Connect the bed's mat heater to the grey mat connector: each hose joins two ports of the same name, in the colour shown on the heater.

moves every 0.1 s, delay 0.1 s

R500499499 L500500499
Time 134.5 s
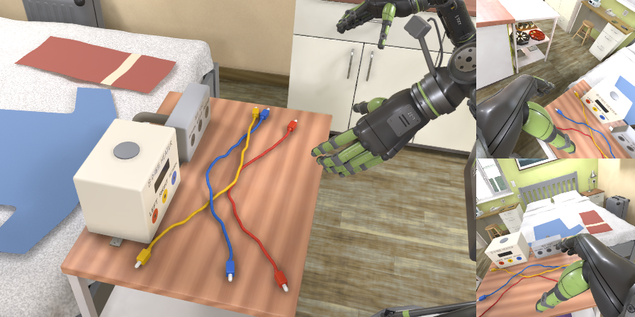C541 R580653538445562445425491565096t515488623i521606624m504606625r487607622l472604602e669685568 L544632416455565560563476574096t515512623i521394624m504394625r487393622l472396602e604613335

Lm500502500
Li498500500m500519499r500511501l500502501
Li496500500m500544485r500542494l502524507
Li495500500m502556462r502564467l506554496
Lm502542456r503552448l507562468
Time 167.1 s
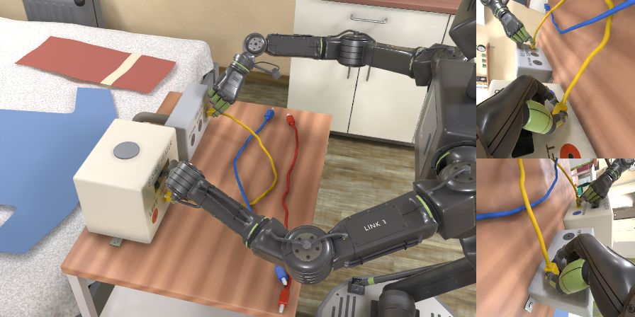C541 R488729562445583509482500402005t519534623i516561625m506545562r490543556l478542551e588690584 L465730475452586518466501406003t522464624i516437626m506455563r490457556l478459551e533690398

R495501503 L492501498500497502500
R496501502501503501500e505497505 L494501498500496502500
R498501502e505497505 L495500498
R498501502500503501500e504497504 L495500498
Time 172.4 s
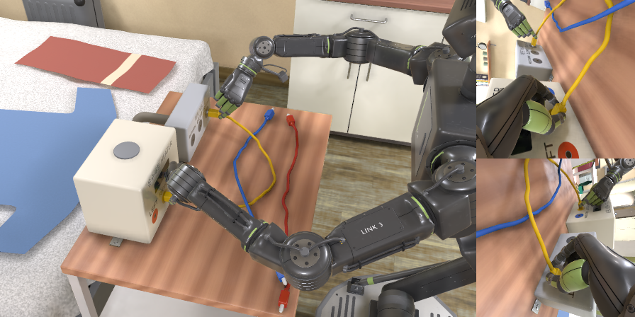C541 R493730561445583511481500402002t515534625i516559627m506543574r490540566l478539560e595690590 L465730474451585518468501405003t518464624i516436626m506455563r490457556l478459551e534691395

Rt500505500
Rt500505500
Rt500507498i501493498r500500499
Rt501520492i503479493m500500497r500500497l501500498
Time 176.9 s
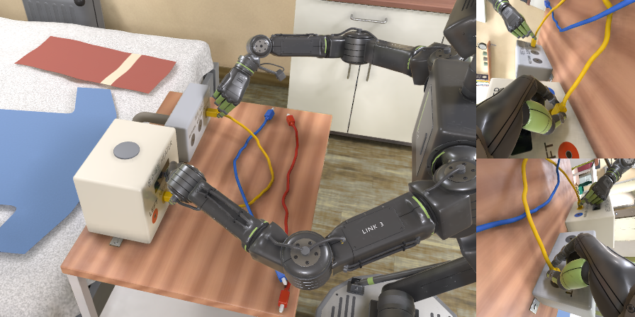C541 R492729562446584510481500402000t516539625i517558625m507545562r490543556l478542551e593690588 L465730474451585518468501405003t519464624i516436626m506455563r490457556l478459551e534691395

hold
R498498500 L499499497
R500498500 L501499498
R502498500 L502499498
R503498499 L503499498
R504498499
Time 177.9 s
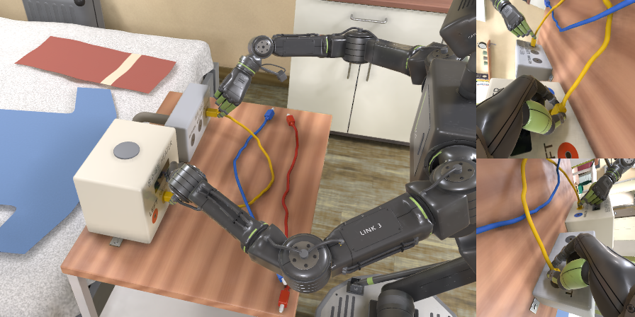C541 R492729562445583511481500402000t515539625i516558625m507545562r490543556l478542551e595690590 L465730475450585517469500405004t518464624i516437626m506455563r490457556l478459551e534691394

Lt507466482
hold
hold
R503498499t504533483i506469483m500500501r500500501l500500501 Lt503482493i503520493
R501498499t502515493i503485493m500500504r500499502l500500503 Lt499500500i500501500
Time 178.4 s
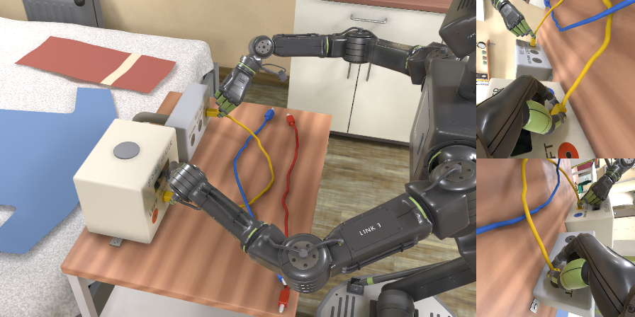C541 R492729562445583511480500402000t515539625i516558625m507545562r490543556l478542551e595690590 L465730475450585517469500405004t519464624i516437626m506455563r490457556l478459551e534691393

R501498499t500492499i500506499m499499509r500498505l501498506 L501499498t500502500i500498500
Rt500483500i499514500m499499507r500498508l501498507 Lt500504500i500496500
Rt500481500i499515500r500499507 Lt500512499i500491499m500500502r500501502l500501502
R502497500t500486501i499511501m500500502l501499503 L502498499t498513500i500490499m500502507r501503503l500501504
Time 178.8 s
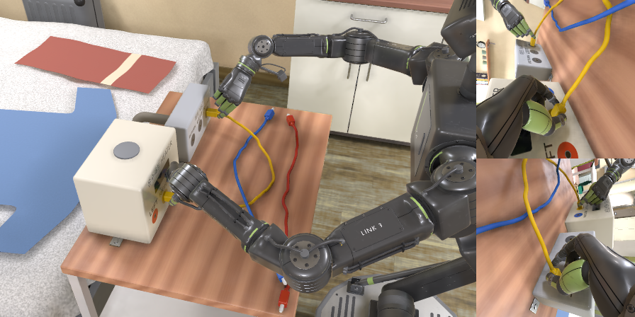C541 R492729562445583511481500402011t515529624i516567625m506544570r490540563l478540557e595690589 L465730474450585516469500405009t518468624i515432626m506455563r490457556l478459551e535691394

R504493499t500496500i500503500m500500502r500500502 L507492498t498509500i500494499m500502507r500502506l500501503e501495494
R508487499m500500502 L512485495t498503501i499500500m500501508r500501504l501501505e503492487
R511486498501502499500m500500502 L518483492500499500500i500503500e505491482
R511488499501506499500i500499500m500500502 L520484490500497500500t499500500r500500502l501501504
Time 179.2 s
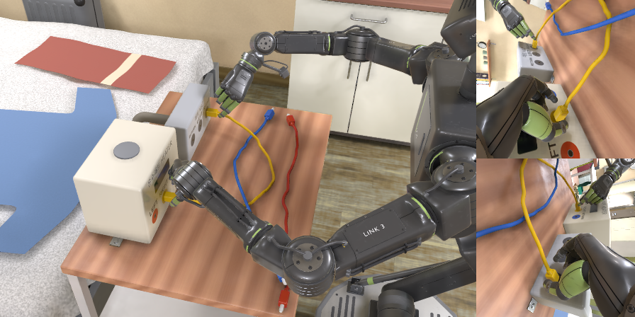C541 R494726561446583511481500402023t515521624i515573625m506544572r490540566l479539559e596689590 L469726473450585516469500405022t516479624i515426625m506457572r490459561l478460556e535689391

R509490498501510499500 L518487490500492500500m500500502r500500502
R508491499501513498500e508488507 L516491491500487500500r500500502
R509491499502514498500 L517492492500484500500r500500502l500500501
R510491500503515498500 L518492491500482500500r500500502
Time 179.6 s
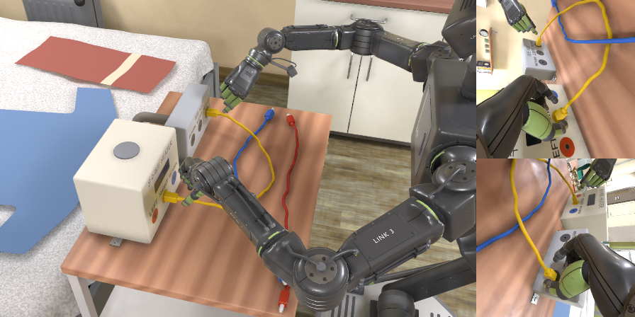C541 R498722561450584521465503406022t515521624i516573625m506544574r490540566l479539559e600685593 L476722468448585508484500401021t515479624i515427625m506457574r490460564l479461559e538685381

R510492500502516497500 L519493490500481500500r500500502
R510493500502516497500 L519495489500481500500
R511494501502516498500 L519496489500481500500
R511494501502517498500 L519496489500481500500
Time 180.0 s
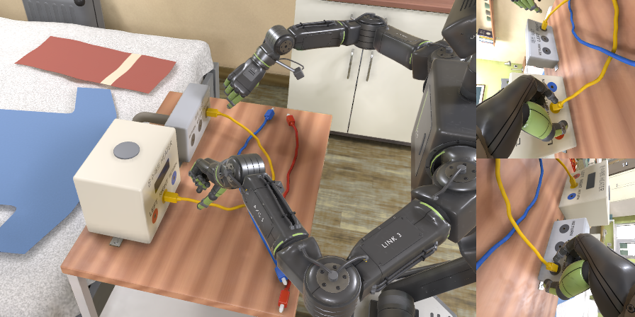C541 R503719562460585535445508417022t515521624i516573625m506544574r490540566l479539559e602681595 L484719463447585494511499401021t515479624i515427625m506457574r490460566l479461560e542683375

R511495501502517497500 L519496489500481500500
R510495501502516498500 L518497489500481500500
R510496502502516498500 L518498488500480500500
R511497503502516498500 L518498488500480500500
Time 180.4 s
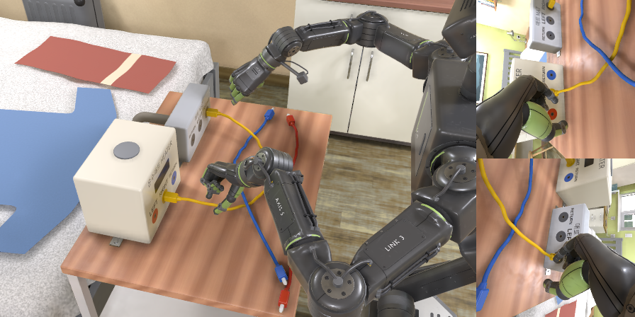C541 R508717563473585546427512433022t515521624i516573625m506544574r490540566l479539559e602680596 L491718458450584479539500408021t515479624i515427625m506457574r490460566l479461560e544684372

R511498503502516498500 L518499489500481499500
R511499503502516497500 L518499489500481499500
R511499503503516497500 L518499488499481500500
R511500504503516498500 L517500487499481500500
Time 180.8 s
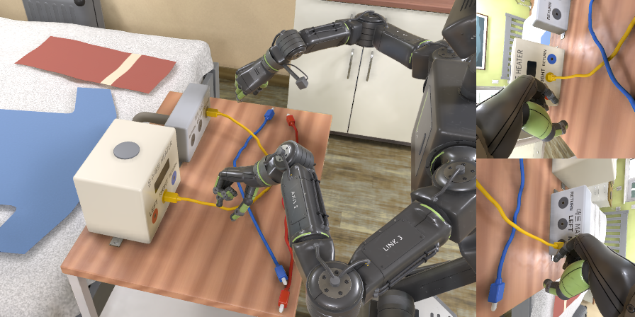C541 R513717565488584553413517453022t515521624i516573625m506544574r490540566l479539559e601679595 L499718452459585466564500423021t515479624i515427625m506457574r490460566l479461560e543685374

R511500504502516498500 L517501488499481500500
R510501504502516497500 L518501488499481500500
R510502504502516497500e489497494 L518501488500482500500
R510503504503516497500e492497496 L517502487500482500500
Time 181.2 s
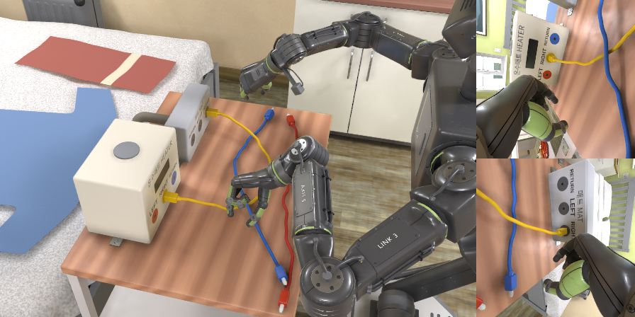C541 R517718567504582557405522476022t515521624i516573625m506544574r490540566l479539559e598679594 L507718446470584455583500444021t515479624i515427625m506457574r490460566l479461560e541687377

R510504504503516498500 L517503487499481500500e494500511
R509505504502516498500 L517504488499481500500e491485510
R509506505502516497500 L517504489500481500500e488462508
R508506505502516497500 L516503488500481500500e488448509
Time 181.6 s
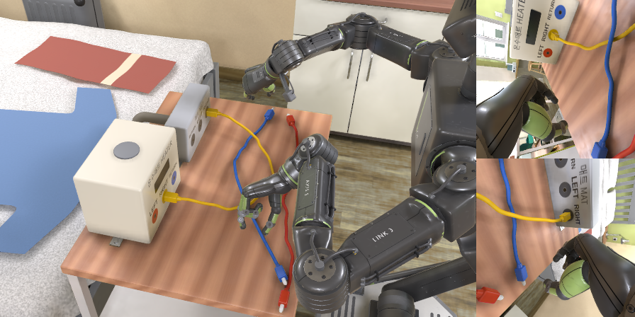C541 R523720570523579556404526503022t515521624i516573625m506544574r490540566l479539559e593679591 L515720440485584448596500472021t515479624i515427625m506457574r490460566l479461560e537680382

R507507504503516498500e490503493 L516504487500481499500e491453511
R508507504503516498500 L516505487500480499500e494463513
R506507504502516498500 L515507487500480500500e495471514
R505512503502515497500 L514511488500481500500e496481513
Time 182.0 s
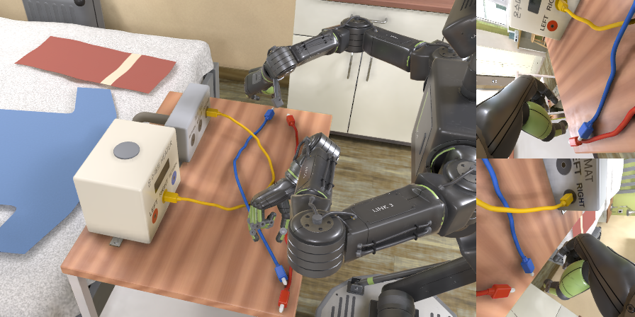C541 R526724572539577551408529527022t515521624i516573625m506544574r490540566l479539559e589681588 L522723434501583445600500501021t515479624i515427625m506457574r490460566l479461560e534663387

R504509502502514497500 L512509490500483500500e497488511
R503508502502512498500 L510509492500486500500e497494508
R502508501501508499500 L508511494500491500500e498499508
R501507500501505499500 L505511496500496500500e498499504
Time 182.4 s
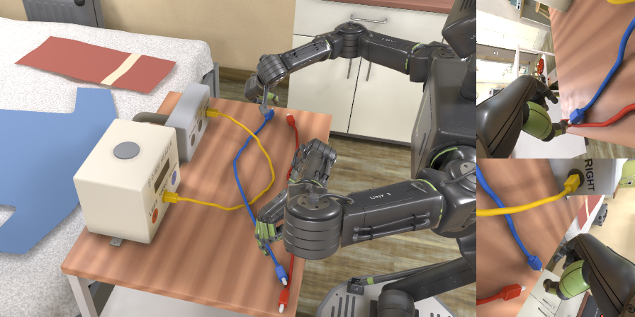C541 R527728572549574546415530543022t515521624i516573625m506544574r490540566l479539559e586682585 L526727430511583446598500520021t515479624i515427625m506457574r490460566l479461560e534660390

R502505500 L503507498
L501501500500499500500
R501500500
L501499500
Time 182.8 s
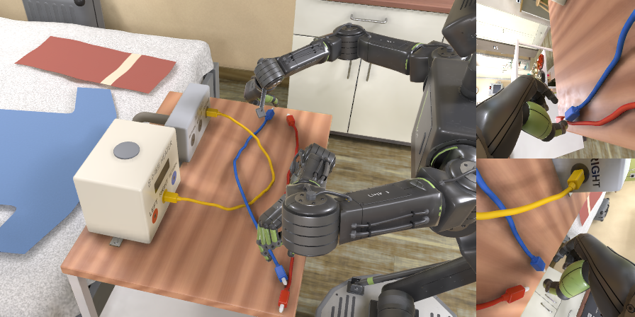C541 R527730572551573544417531545022t515521624i516573625m506544574r490540566l479539559e585683584 L527730430513583446597500523021t515479624i515427625m506457574r490460566l479461560e533660391

hold
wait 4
R502502499 L501501497499500495500e501493500
R502505497 L501503495498500490500e502487500
R502508497 L499506496498500487500e501487503
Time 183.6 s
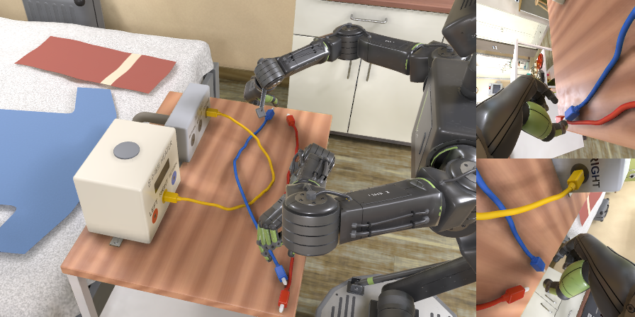C541 R527730572551573544416531545022t515521624i516573625m506544574r490540566l479539559e585684584 L527730429515582446597497523021t515479624i515427625m506457574r490460566l479461560e533659391

R501509497500499501500 L499510497497500485500e499491506
R500510499 L499511498497500484500e498498507
R501511499 L499511499497500486500
R501509499 L500510500498500491500
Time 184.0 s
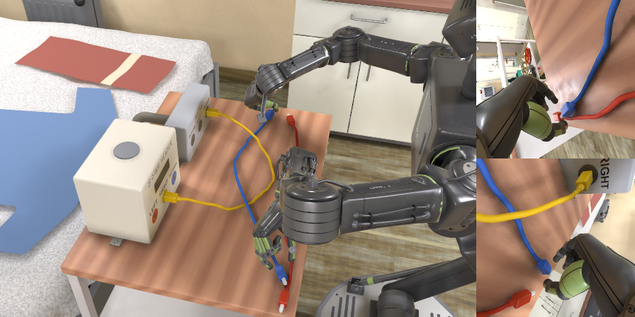C541 R528734572550574545416530545022t515521624i516573625m506544574r490540566l479539559e586686584 L527734427532575442594478524021t515479624i515427625m506457574r490460566l479461560e533656393

R501507499t500504500i500496500 L501510500499500495500t500496500i500504500
R501506500 L501510499
R501504500t499504500 L500508499t500496500i500504500
R501502500t499504500i499496500 L501504500t500496500i500504500
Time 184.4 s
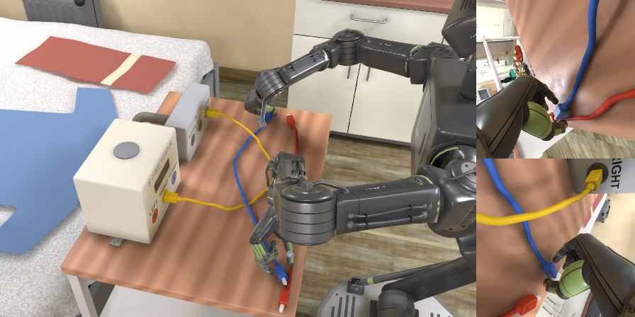C541 R528738571550574545416530545018t516524624i516570625m506544574r490540566l479539559e586687584 L527739427540570440592469525017t515476624i515430625m506457574r490460566l479461560e532659395

Li500504500
Rt500504500i499496500 Lt499497500i499504500
Rt500504500i500496500 Lt500497500i500504500
Rt500504500i500495500 Lt500496500i500504500
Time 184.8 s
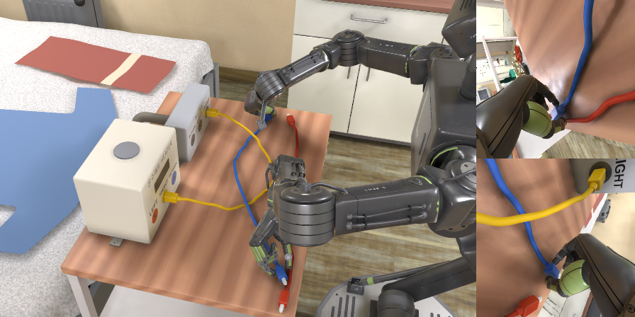C541 R528739572550574545416530545012t515528624i515567625m506544574r490540566l479539559e586688584 L527740427539570440592469525012t515472624i515434625m506457574r490460566l479461560e532660395

Rt500504500i500495500 Lt500496500i501505500
Rt500504500i500495500 Li500505500
Rt501504499i501495499 Lt500497499i500504499
Rt501513495i502487495m500500498r500500498l500500498 Lt501487496i502513495m500500497r500500498l500500498
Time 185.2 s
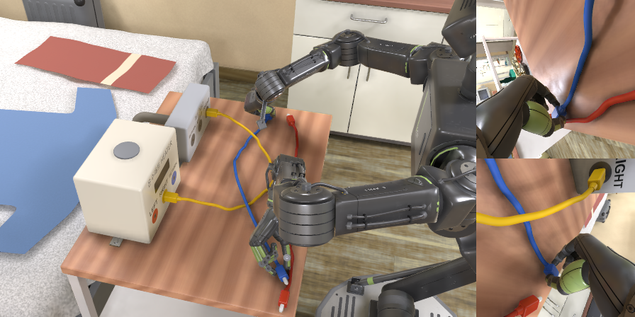C541 R528739572550574545416530545007t515531625i515563626m506544574r490540566l479539559e586688584 L527740427539570440592469525007t515470624i516437626m506457574r490460566l479461560e532660395

Rt502522491i504478491m500500497r500500497 Lt502478492i504521491r500500497l501500497
R501496499t502524491i504478491m500500497l501500497 L501496499t502476491i504522491m500500497
R501491499i504478491m500500497r500500497 L501492499t502476491i504522491m500500497r500500497l501499497
R501485500m500500497r500500497l501501497 L501486500m500500497r500500497
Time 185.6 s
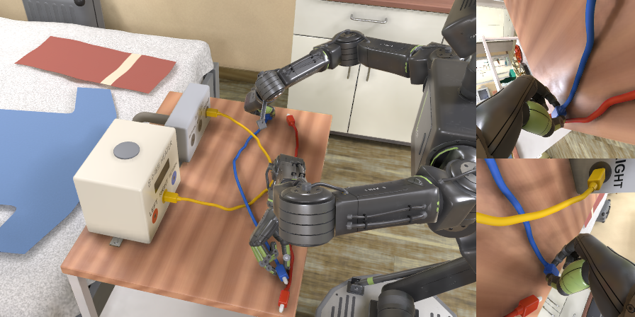C541 R528739571550574545416530545005t515532624i516561625m506544571r490540563l479539557e586688584 L527739427539570440592469525005t515468624i516439625m506456571r490460563l479461557e532659395

R501481500t503523491m500500497 L501481500m500500497l500500498
R501479500m500500497r500500497l500500498 L501479500t504477491i500523490m500500497r500500497l500500498
R501479499m500500497l500500498e497486501 L501479500
R501483499m500500497r500501497l500500498e497484501 L501483499t507478492m500500497r500499497l500499498
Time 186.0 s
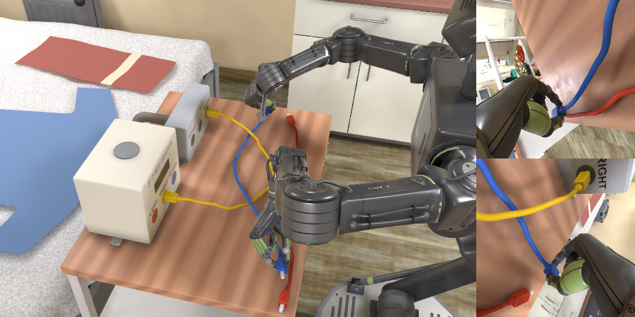C541 R527732572550574545416530545005t515533624i516561625m506544568r490540560l479540554e586685584 L527733427539570440592469525004t513467623i521439625m506456568r490460560l479460554e533656393

R501488500e497488500 L501488499
R501493500m500500497l500501498e499495500 Lt508478492m500500497l500499498
Re498497499 L500498500m500499498r500499498
Rm500501498r500501499l500501499
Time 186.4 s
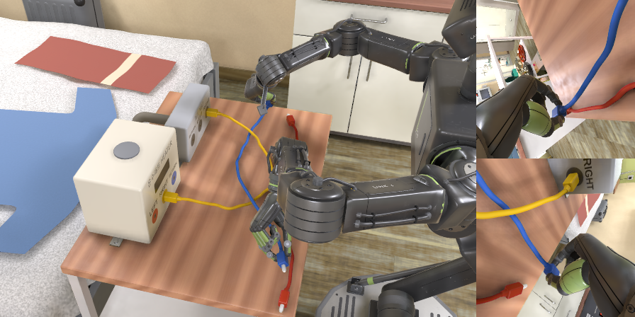C541 R528727571550574545416530545005t515533624i516561625m506544565r490541557l479540552e585680585 L527727427539570440592469525004t514467624i521439625m507456565r490459558l478459552e534653392

L501499500
Lt506477491m500499499r499498499l500499499
Rr499501499l500501500
R500498499500498500500 L499498501501502500500
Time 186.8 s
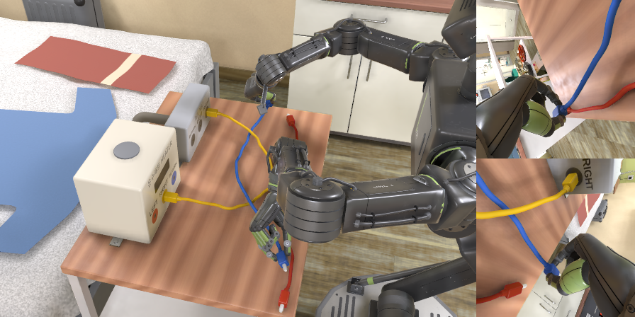C541 R528726571550574545416530545005t515533624i516561625m506545563r490542556l478541551e585679585 L527727427539570440592469525005t517468624i521439625m506455563r490458556l478459551e534653392

R497495498500494500500 L494495504502506501500
R493491496499490501500 L490492507502511501500e501493503
R491489493498488502500 L487491509502515501500e502489501
R490488491497486503500 L486490511503517502500
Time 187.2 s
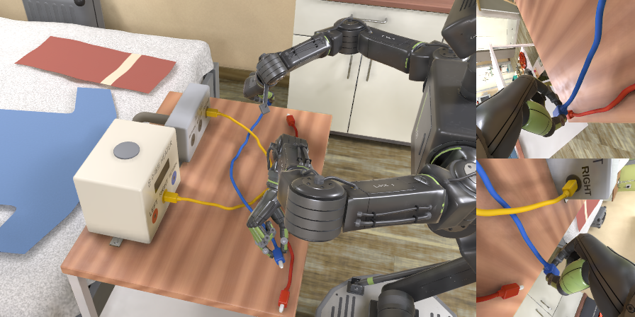C541 R526725571546574548412530537005t515533624i516561625m506545563r489542556l478542551e585678585 L524726429534571438594469516006t518468624i521439625m506455563r490457555l478458550e534652392

R490489490497485503500 L486490513504518502500
R490490489497484502500 L485490513504518502500
R489491488497484502500 L485491513503518502500t505477491
R490491487497485503500 L486492514503518502500
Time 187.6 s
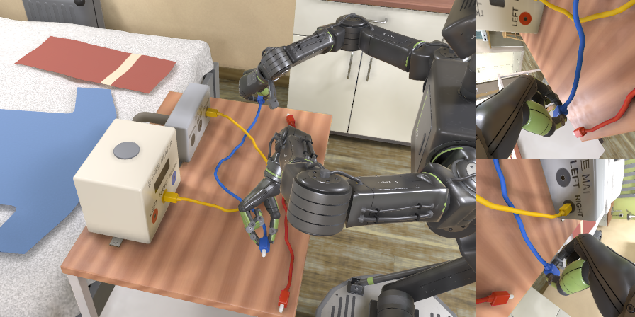C541 R520720567531578555405528513005t515533624i516561625m506545563r489542556l478542551e586676586 L516722435513575435595471486006t518468624i521439625m506455563r490457555l478458550e536648391

R491492486498485503500 L487493515504518501500
R491493486498485503500 L487493516504518501500
R491493485497484502500 L488493516503518502500
R491494485497484502500 L488494516503518502500
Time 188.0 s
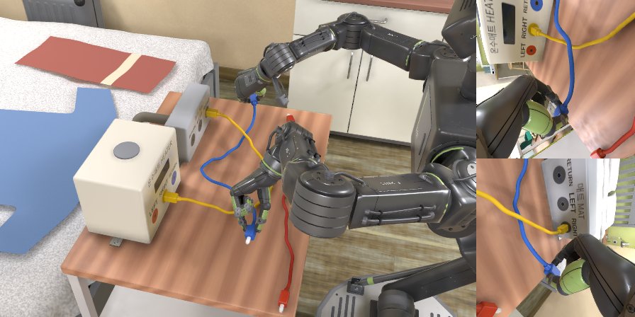C541 R515718562517580557403525493005t515533624i516561625m506545563r489542556l478542551e587676587 L510720442497578437589474463006t521468624i521439625m506455563r490457555l478458550e536647390

R491495485497485503500 L488494516504517502500e503497495
R491496485497485503500 L488495516504517502500
R492497485497484502500 L489495516504518501500
R492498485497484502500 L489496517504518501500
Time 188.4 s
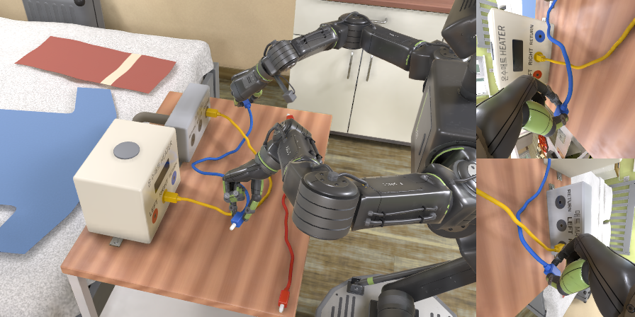C541 R510716555501583556407521470005t515533624i516561625m506545563r489542556l478542551e588676587 L504718449479580444577478440006t521468624i521439625m506455563r490457555l478458550e537647388

R492498485497485502500 L489497517503518502500
R492498485497485502500e500499500 L489497518503518502500
R492499485497485503500 L490497518504518502500
R492499485497485503500 L490498517504518501500
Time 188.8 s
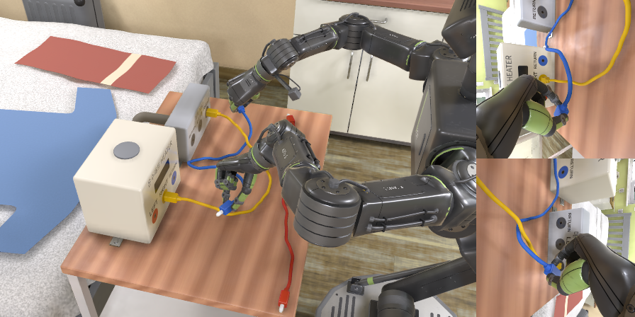C541 R505716548484585550418517445005t514533624i516561625m506545563r489542556l478542551e588677588 L497717459463583458555483418006t521468624i521439625m506455563r490457555l478458550e538649386

R493500485497485502500 L490499517504518501500
R492500485497484502500 L490500518504518502500
R492502485497484503500 L490501518504517502500e498503503
R492503486497485503500t506523492r500501500 L490501518503517501500
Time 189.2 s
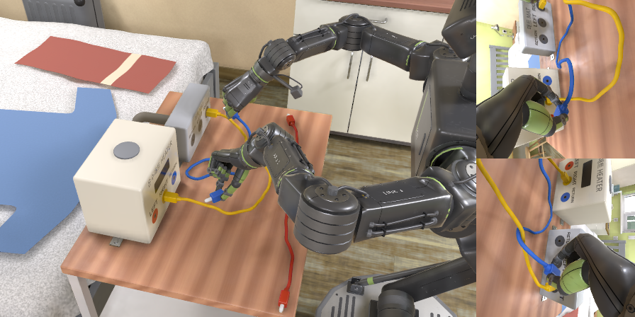C541 R501716542472586543430512429005t514533624i516561625m506545563r489542556l478542551e588678587 L493717466453584472534488407006t521468624i521439625m506455563r490457555l478458550e537651385

R492503486497485502500 L490501518503518501500
R492503486497485502500 L491503517504518501500
R492504486498484503500 L490504517504518502500
R492506487498484503500 L490506517504518502500
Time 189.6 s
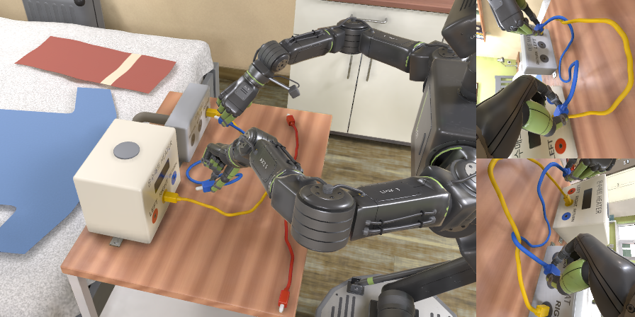C541 R497718536460586531448507415006t514532624i516561625m506545563r490543556l478542551e587680586 L488718475447584489509492401006t521468624i521439625m506455563r490457555l478458550e536652387

R491508488497485502500 L490506517503518502500
R491508489497486502500 L489507515503518502500
R492509491498486502500 L489508513503517502500
R492509493498488502500 L491510511503514501500t501477491
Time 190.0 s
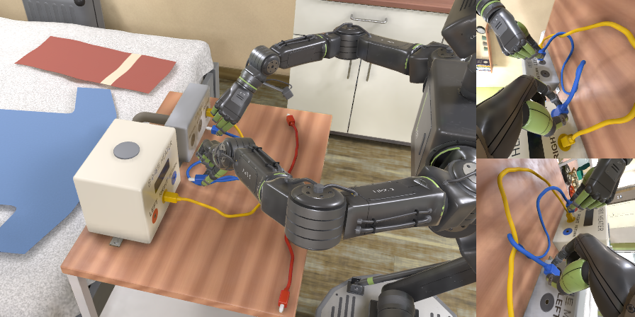C541 R492722530451585517471502404006t514532624i516561625m506545563r490543556l478542551e584685583 L483722484445583509480498402006t521468624i521439625m506455563r490457555l478458550e533659391

R493509495498492501500 L492511510503510501500
R494510497499496501500 L492512508502506501500
R494511498500498500500 L493512506500502501500
R496508499 L495509504
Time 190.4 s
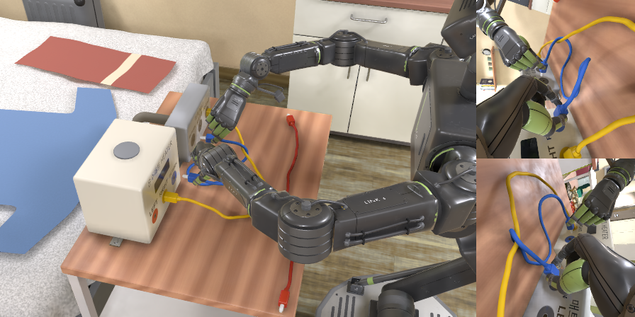C541 R488726528448585510481500402006t515532624i516561625m506545563r490543556l478542551e582688581 L479727488446582519468501405006t519468624i521439625m506455563r490457555l478458550e532667393

R498503500 L498504502
hold
Lt505477491
hold
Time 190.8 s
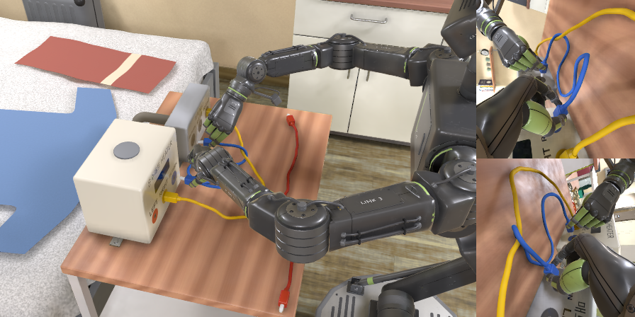C541 R487729528448585509482500402006t515532624i516561625m506545563r490543556l478542551e581689579 L477730489446582519467500405006t519468624i521439625m506455563r490457555l478458550e531670395

hold
hold
hold
Rt506524490
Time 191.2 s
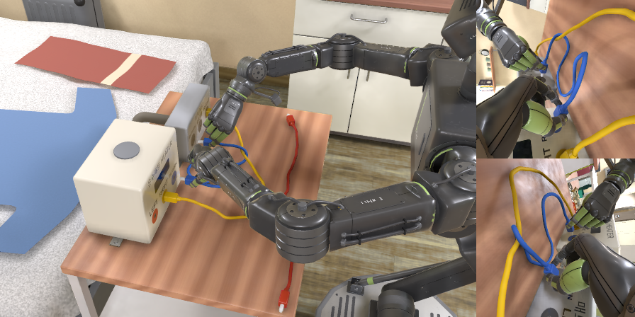C541 R487729528448585509482500402006t515532624i516561625m506545563r490543556l478542551e581689579 L477729489446582519467500405006t520468624i521439625m506455563r490457555l478458550e531670395

hold
Re499500499 L501499500e499497503
R497498500500503500500 L497499501500497500500
R493497501500505500500 L493499502500496500500
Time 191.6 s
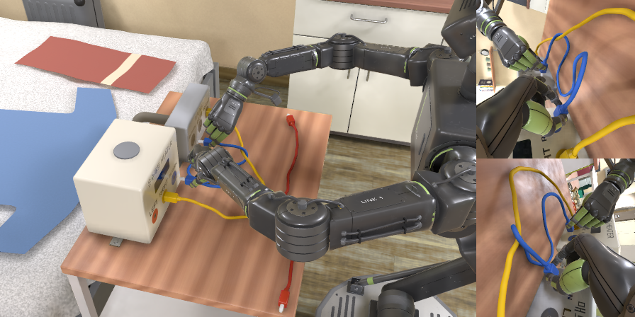C541 R487729528448585510481500402005t516533624i516561625m506545563r490543556l478542551e581689579 L477730489446582518468500405006t520468624i521439625m506455563r490457555l478458550e531669396

R493498501 L494500503500497500500
R495499501 L496499501
R496499501 L497499501
R497498501 L497499501
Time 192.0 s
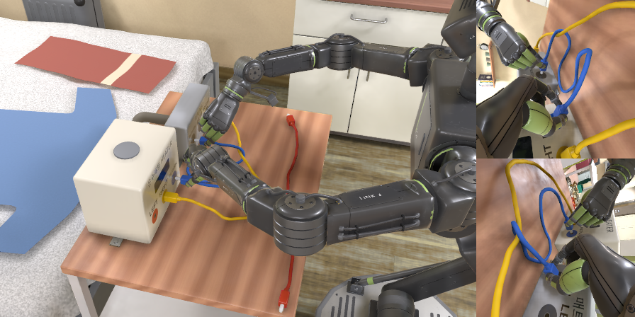C541 R484729529449585512478500403005t517533624i516561625m506545563r490543556l478542551e580688578 L474730490445582516471500404006t520468624i521439625m506455563r490457555l478458550e530668398

R496498501 L496499501
R496499500500501500500t503523491 L496499501
R497499498500505500500e495495497 L498499502500498500500
R498499498500507500500
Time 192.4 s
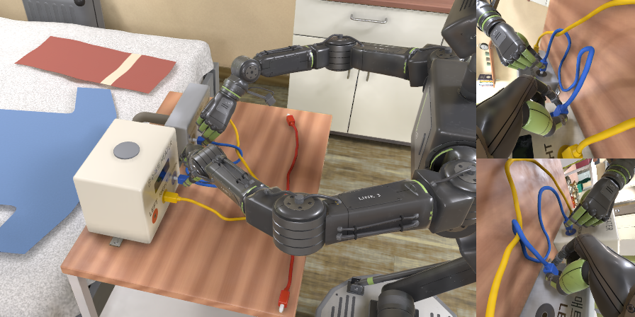C541 R482728528450585513475500403005t517533624i516561625m506545563r490543556l478542551e578687576 L472730491445582516472500404006t520468624i521439625m506455563r490457555l478458550e530669400

R499499499500505501500 L500498501501498501500
hold
R500499500500501500500
hold
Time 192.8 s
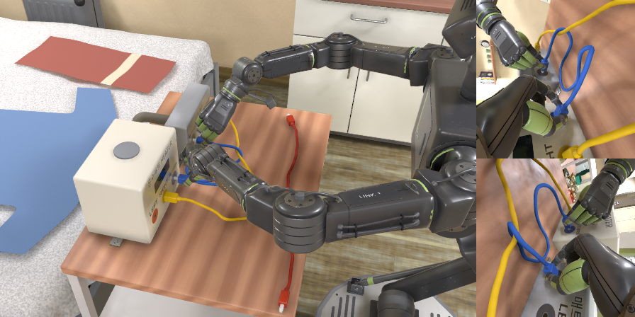C541 R482728528450585515471500404005t516533624i516561625m506545563r490543556l478542551e578687577 L472730491444582515474500404006t520468624i521439625m506455563r490457555l478458550e530668400

hold
Rt504528488i505473488 L499499499t504472488i500529486
R498500502t505533484i506468484 L497499499500500500500t505466484i502533482
R496501503500499500500t505535483i507467483 L495500499t505465483i503534481
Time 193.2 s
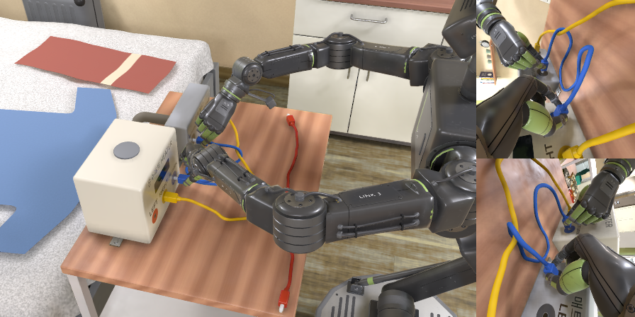C541 R482728528450585515471500404005t516533624i515561625m506545563r490543556l478542551e578687577 L472730491445582516473500404006t521468624i519440625m506455563r490457555l478458550e530669400

R495501505500498500500 L492500498500500500500i506533482
R493501506500498501500 L490499497500501501500t504465483i507532483
R492501506501498501500 L488500496
R492501506 L487501495500500501500t501466484
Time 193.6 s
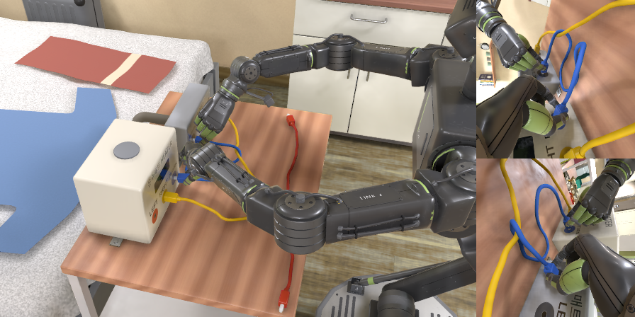C541 R480728529449585513474499403005t516533624i515561625m506545563r490543556l478542551e577687575 L472729492445582517471500404005t523467624i516440624m507455562r490457555l478458550e530671401

R492500507500499500500 L488500495500500500500
R491500508 L487499495500500501500
R490501509501500501500 L485500495
R488502510 L483500495t498466483i507534482
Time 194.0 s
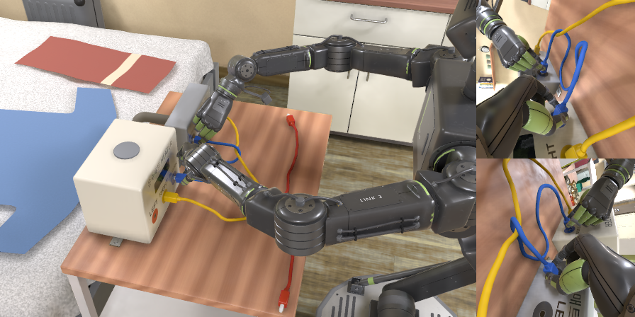C541 R480728530450586511477499403005t517534624i516561625m506545563r490543556l478542551e576688574 L471729491446582519468501405004t523467624i516439625m507455562r490457555l478458550e530673402

R487502510t502534483i507466482 L481501495
R487502510 L481501495
L482501496
R489503508 L484501496
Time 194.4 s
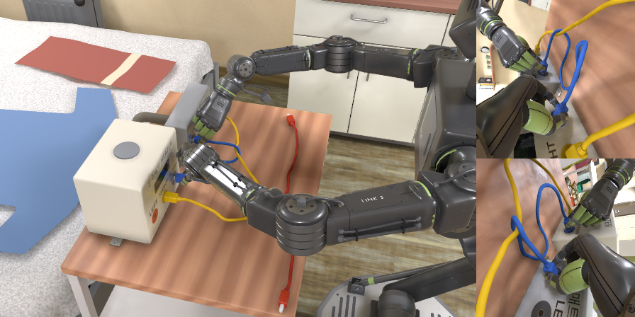C541 R479728530450586511478500402005t518534623i516561625m506545563r490543556l478542551e575688572 L470729491447583519468501405004t523466623i516439625m507455562r490457555l478458550e529674403

R491503507 L487501496
R493503505501503501500 L489501497
R495503504 L491501497500496502500
R496502503500503501500 L493501497
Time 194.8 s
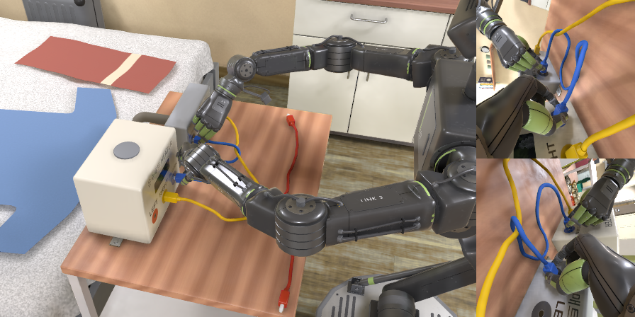C541 R479728529450586512477500403005t518533624i516561625m506545563r490543556l478542551e575688573 L470729491446582518469501405004t523466624i516439625m507455562r490457555l478458550e529674402

R497502502500503501500 L494501497500497501500
R497502502 L494501498
hold
hold
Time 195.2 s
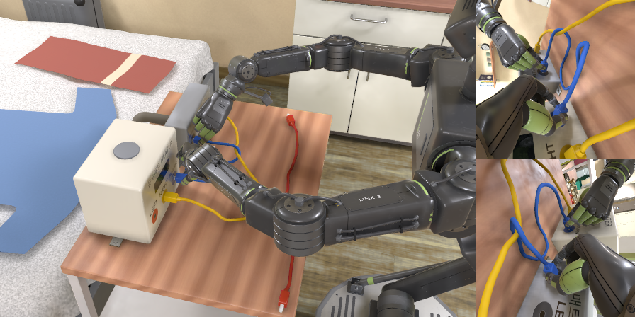C541 R480728529449585512475499403005t517533624i516561625m506545563r490543556l478542551e576688574 L471730491446582517471501404004t521467624i516439625m507455562r490457555l478458550e530672401

L494500497
R498502501501502500500 L495501496500498501500
R500503500 L496501496500497501500
L495501496499498501500
R498502502500500500500 L493500496
